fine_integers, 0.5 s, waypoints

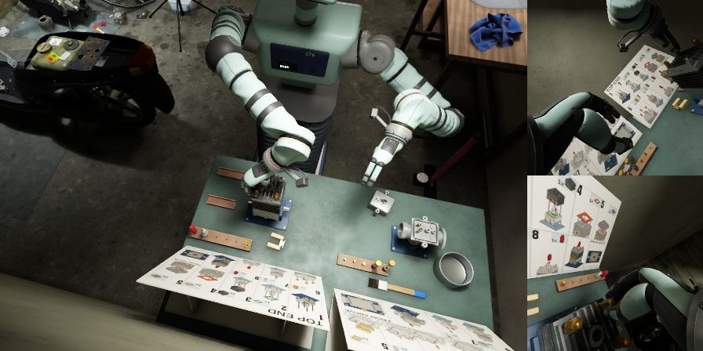R 596 -18 205, -1 0 -100, 46 -89 0, 8, tips 10 28 105, 20 50 105, 6 48 105. L 508 260 241, 41 -13 -90, -86 26 -43, 37, tips 12 -14 105, 17 -64 105, 4 -64 106. Base. Camera 933 94 969, -45 -12 -89, -24 97 -1
59612,-1830,20513,30501,7472,-194,810,970,2816,10474,1988,4980,10542,602,4793,10504,50842,26046,24132,-16899,22729,-5225,3722,1245,-1432,10477,1719,-6408,10547,356,-6421,10554,0,0,0

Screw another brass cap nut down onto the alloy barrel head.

59720,-1854,20595,30465,7442,-127,2289,1247,2028,10429,1993,5632,10542,596,5614,10504,50834,26003,24158,-16886,22729,-5213,3709,1228,-1429,10479,1716,-6417,10545,358,-6428,10550,6,2,2
